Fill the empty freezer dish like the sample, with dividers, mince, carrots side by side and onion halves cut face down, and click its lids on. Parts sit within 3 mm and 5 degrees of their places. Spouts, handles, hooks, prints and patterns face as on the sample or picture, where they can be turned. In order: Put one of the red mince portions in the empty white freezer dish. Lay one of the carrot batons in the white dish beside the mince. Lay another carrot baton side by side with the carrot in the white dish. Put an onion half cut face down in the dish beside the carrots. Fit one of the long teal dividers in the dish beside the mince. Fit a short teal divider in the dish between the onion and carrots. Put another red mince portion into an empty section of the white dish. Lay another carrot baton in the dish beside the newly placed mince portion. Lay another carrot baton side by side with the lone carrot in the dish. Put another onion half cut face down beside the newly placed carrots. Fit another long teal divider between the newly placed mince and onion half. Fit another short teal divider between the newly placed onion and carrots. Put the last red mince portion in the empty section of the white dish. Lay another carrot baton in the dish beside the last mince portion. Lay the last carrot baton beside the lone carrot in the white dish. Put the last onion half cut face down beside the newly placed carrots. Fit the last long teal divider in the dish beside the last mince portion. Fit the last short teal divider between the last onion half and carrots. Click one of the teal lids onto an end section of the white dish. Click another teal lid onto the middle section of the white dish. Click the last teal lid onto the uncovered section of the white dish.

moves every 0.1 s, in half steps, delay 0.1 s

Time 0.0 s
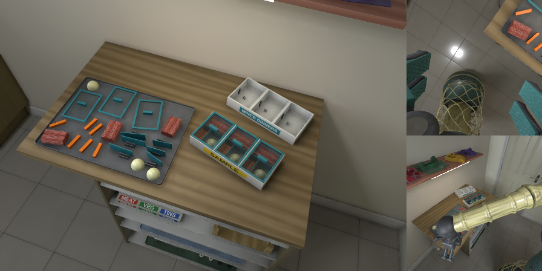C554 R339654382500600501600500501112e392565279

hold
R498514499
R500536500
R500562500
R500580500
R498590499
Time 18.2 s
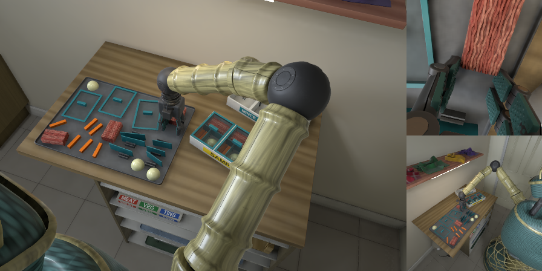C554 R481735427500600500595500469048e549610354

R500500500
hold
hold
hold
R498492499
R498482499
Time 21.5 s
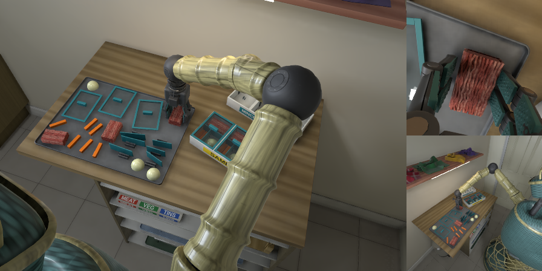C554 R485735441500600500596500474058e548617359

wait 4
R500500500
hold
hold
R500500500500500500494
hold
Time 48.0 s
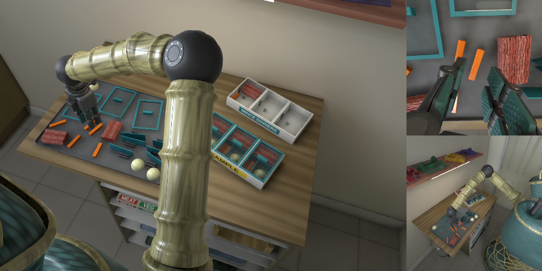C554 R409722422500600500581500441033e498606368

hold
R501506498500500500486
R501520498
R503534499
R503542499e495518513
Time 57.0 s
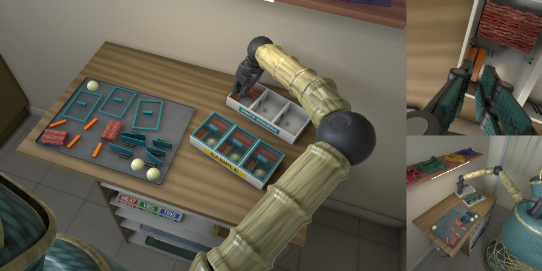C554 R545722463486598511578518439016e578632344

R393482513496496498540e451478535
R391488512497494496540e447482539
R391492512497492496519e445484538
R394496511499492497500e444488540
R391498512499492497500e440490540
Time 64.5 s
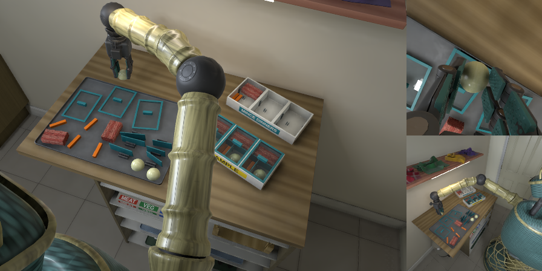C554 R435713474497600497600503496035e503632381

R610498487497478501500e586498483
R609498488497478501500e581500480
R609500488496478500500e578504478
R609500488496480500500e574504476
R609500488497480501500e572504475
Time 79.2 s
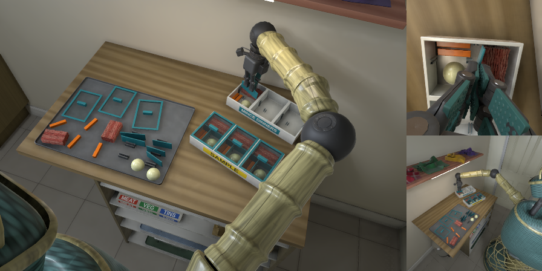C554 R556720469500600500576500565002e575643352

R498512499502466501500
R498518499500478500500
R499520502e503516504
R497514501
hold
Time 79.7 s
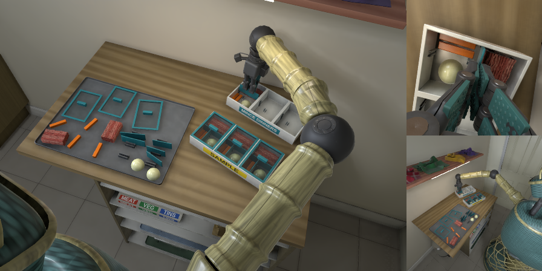C554 R556724469500600500561500579002e576646352

hold
hold
hold
R500498500
R500496500
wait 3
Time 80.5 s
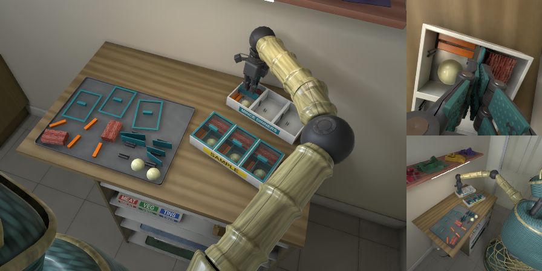C554 R557724469500600500562500579002e576646352

R498508499
R498518499
R500526500
R499524502
R497518501
R498510499
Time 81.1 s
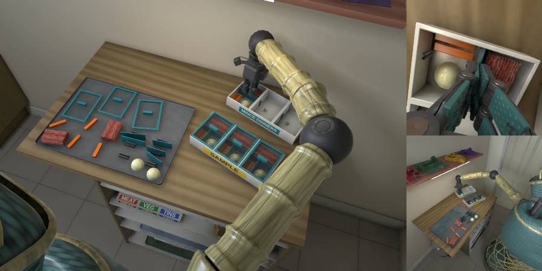C554 R556728469500600500562500579002e576648353

hold
R500512500
hold
hold
R500504500
R500500500
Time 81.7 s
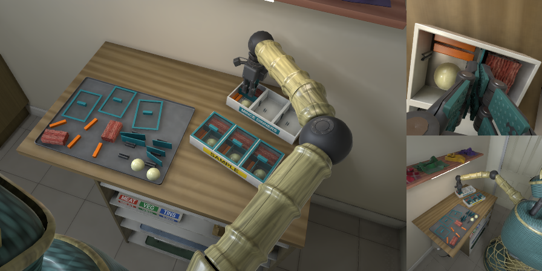C554 R556728469500600501562500579002e576648353

R500498500
R498496499500500500510
hold
hold
hold
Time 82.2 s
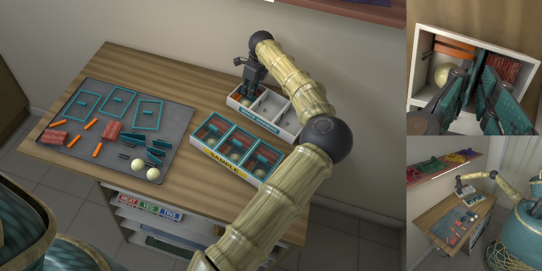C554 R556728469500600500562500579016e576647353

hold
R500500500500500500492
hold
hold
R498498499
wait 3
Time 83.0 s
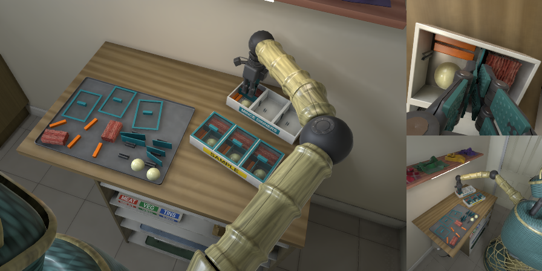C554 R556728469500600500562500579006e576647353

R498478499
R495458497e502486492
R476446480e510476482
R454452459500500500524e515464472
R434464441e519460465
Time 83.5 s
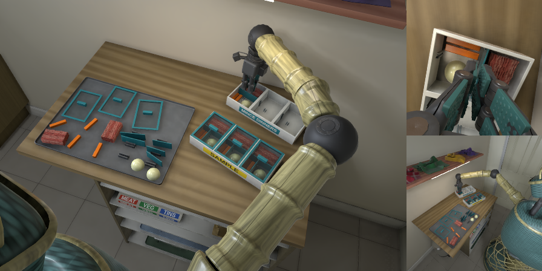C554 R553720466500600500562500579007e577644351

R420476429e522468464
R414486424498498499500e519470465
R414492424e516476470
R413496426e512478474
R413498426e509482480
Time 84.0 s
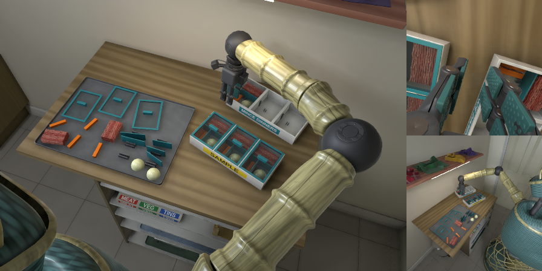C554 R532715448501600501561499579030e582635342

R414500424
R412500423
R412502423e498480492
R414500424e496484495
R414500424e489480499
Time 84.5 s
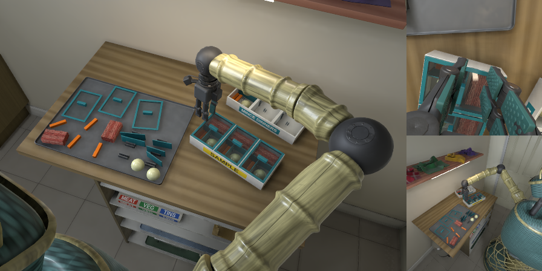C554 R509715427501600501561499579030e583629337

R413500426e487482502
R411502425497498501500
R414504424
R413508426e475480516
R416512427e473486520
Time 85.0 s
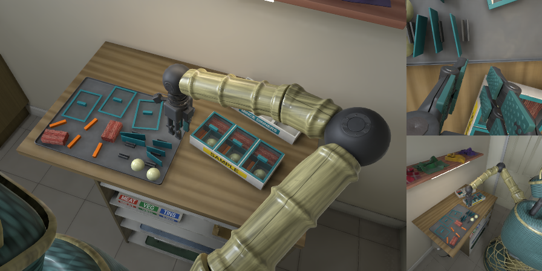C554 R486715407501600501560499580030e578623338

R424518434e472488523
R433522443e472490523
R449526456e474496522
R466524470e483502518
R484514484
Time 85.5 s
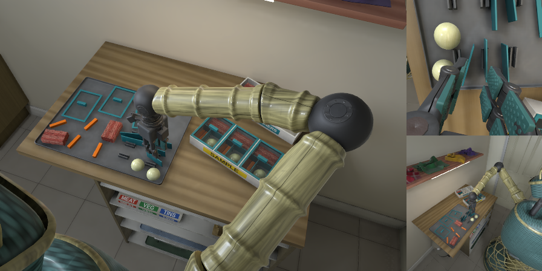C554 R469721392501600500560499580030e570619344

hold
hold
R497500501
R497500501500498500482
R500500500
R503500499500500500500
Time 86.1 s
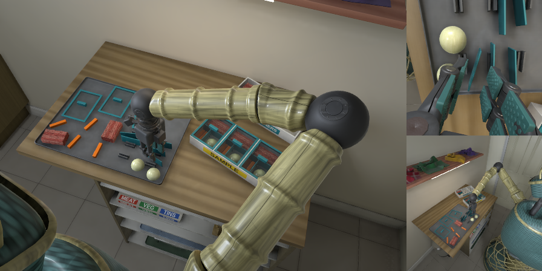C554 R468722391500600500560500580030e569620346

hold
R498502499
R495514502500498500500
R495528502
R497532501500498500500
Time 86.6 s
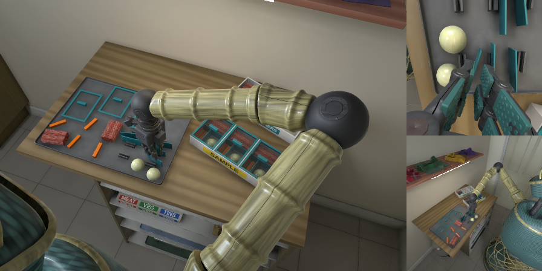C554 R468723391500600500559500581012e569620346

R498528499
R498518499
R500510500e503510504
R500504500
hold
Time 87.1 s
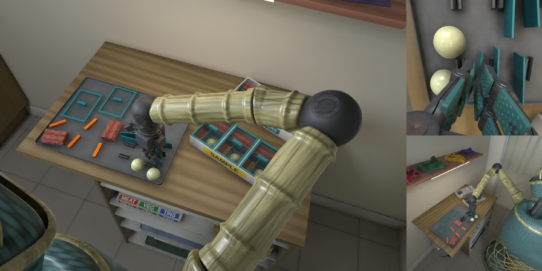C554 R467730391500600500558500581012e568623349

hold
hold
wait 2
R500502500
hold
hold
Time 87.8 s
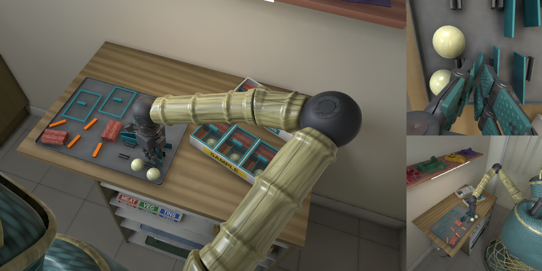C554 R467730391500600500559500581012e568623349

hold
R500500500500500500488
hold
hold
hold
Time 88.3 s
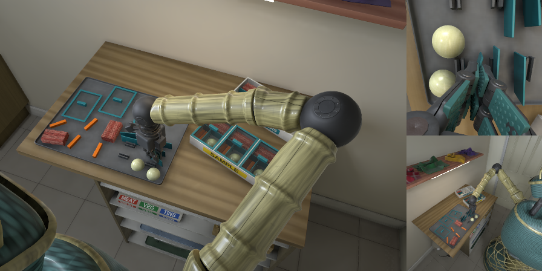C554 R467730391500600500559500581002e568623349

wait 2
R500480500
R500460500
R502438501e508476477
R506428506500502500500e513478473
R529434527500514500500e520482468
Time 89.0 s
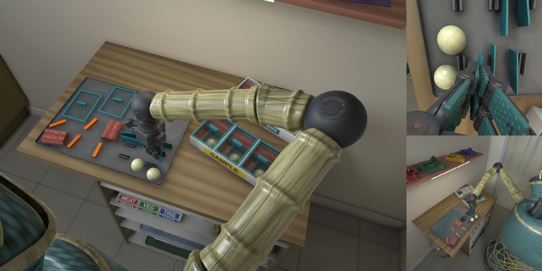C554 R468723391500600500559500581002e569620346

R553448549500528500500e525488466
R569466562500538500500e527498471
R574480565500540500500e525502475
R575490568500540500500e518506483
R573494567501538498500e516508488
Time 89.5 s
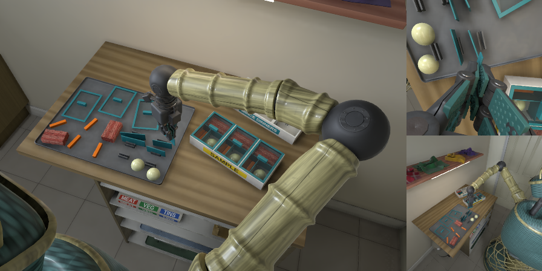C554 R482710404499600500577501564002e575618337

R574496565501538498500e511508492
R575498568501540498500e509508496
R575500568501540498500e505508498
R575502568501540498500e504508502
R573500567501538498500e502508505
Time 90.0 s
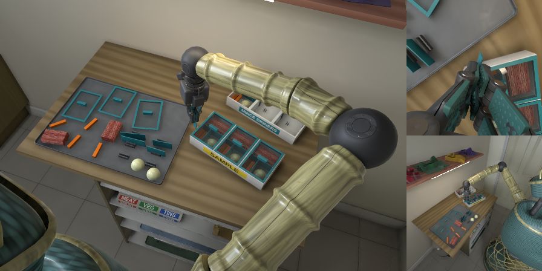C554 R502709422499600500595501531002e579620335

R573500567501538498500e500510509
R573500567501540498500e496510512
R575500568501540498500e492510514
R575502568501540498500e490510518
R575506568501540498500e490516522
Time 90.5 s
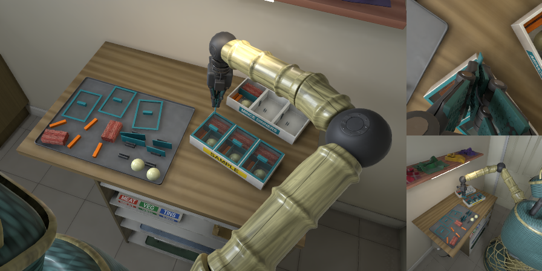C554 R523709440499600500600500495002e578623338

R573508567501538498500
R571514566501538498500
R563520559501540498500
R555522550501540498500
R539524537501538498500e490524522
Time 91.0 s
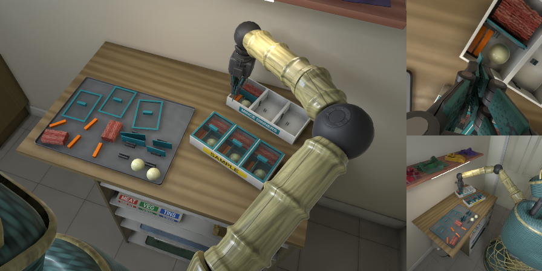C554 R542712458499600499591500459002e574628346

R525522525503534499500e494518515
R512516511503520499500e496506507
Re499500502
hold
hold
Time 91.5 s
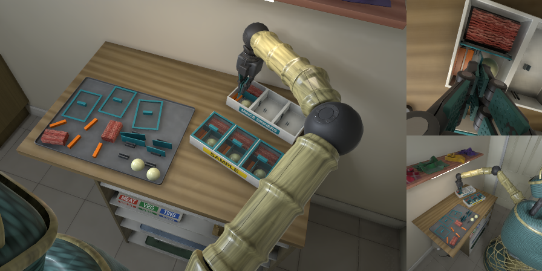C554 R549717464500600500579501439002e573631349

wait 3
R497498501
hold
hold
R498500499
hold
R498504499
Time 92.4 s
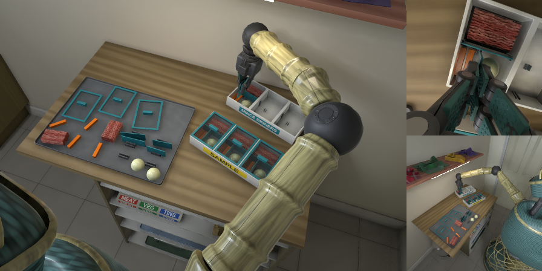C554 R549717464500600501579501439002e572631349

R500514500
R498520499
R497514496
R497512496
R498514499
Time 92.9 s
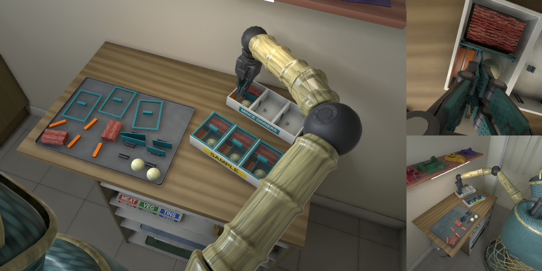C554 R548720463500600501579501439002e573632350

R498520499
R500524500
R500518500
hold
hold
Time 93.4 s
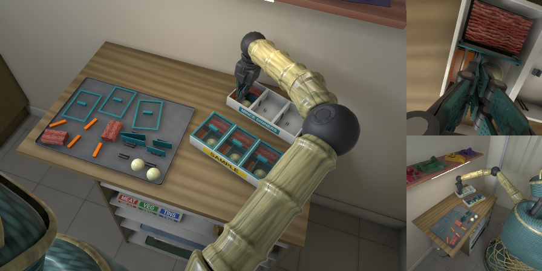C554 R549725463500600500579501439002e573634350

R498498499
hold
R498504499e504508502
R498514499e503510504
R500522500e502512505
R500524500500502500500e502512505
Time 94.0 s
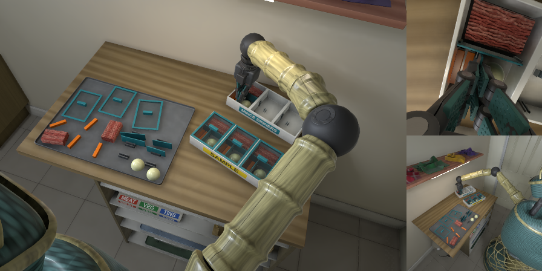C554 R548727463500600500579500439002e573635351

R498520499e500508504
R498514499e500508504
R498512499
hold
hold
R500508500
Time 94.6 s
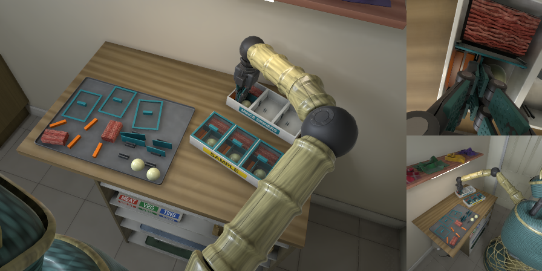C554 R548730463500600501579501438002e573637351

R497502501
R500500500
R500500500500500500510
hold
hold
hold
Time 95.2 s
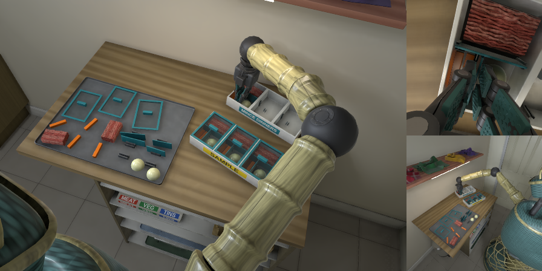C554 R548730463500600501579500438016e573637351

hold
R498498499500500500492
hold
hold
hold
hold
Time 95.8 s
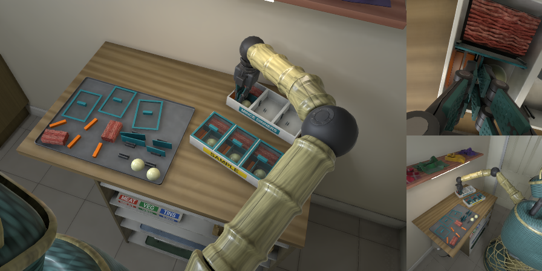C554 R548730463500600500579501438006e573637351

R498478499
R494458499500498500500
R471446491500492500500
R442450482498486499540e493472492
R414462474498476499540e491474495
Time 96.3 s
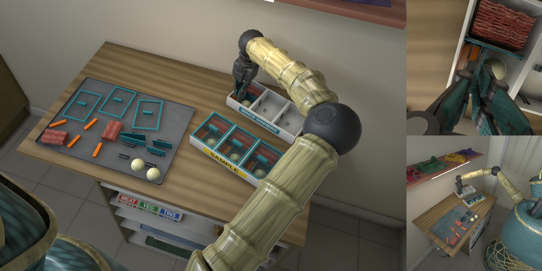C554 R545721462500600501581501441006e572632350

R398476470500466500540e488474498
R393486467500462500535e483478502
R391494466500462500500e480484507
R393496467499462502500e478486511
R391498466499462502500e476488514
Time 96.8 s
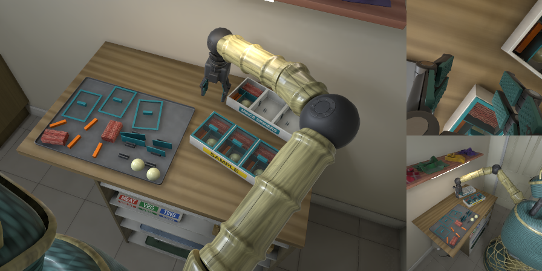C554 R517717454500600501595500470067e569626350

R391500466500462500500e472490519
R390500468500462500500e468492521
R392498469499464502500e465492522
R393500467499462502500e463492523
R391500466499462502500e459494526
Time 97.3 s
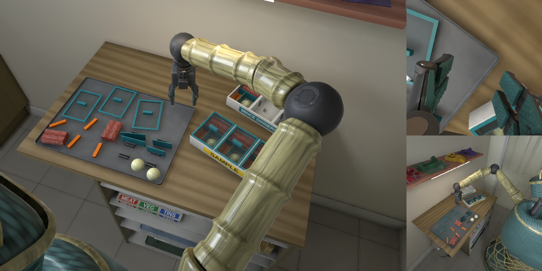C554 R488716445500600500600500505067e560623355

R391500466499462502500e458496527
R391500466500462500500e455498528
R391498466500462500500e450498530
R391500466499462502500e445498530
R391500466499462502500e443500530
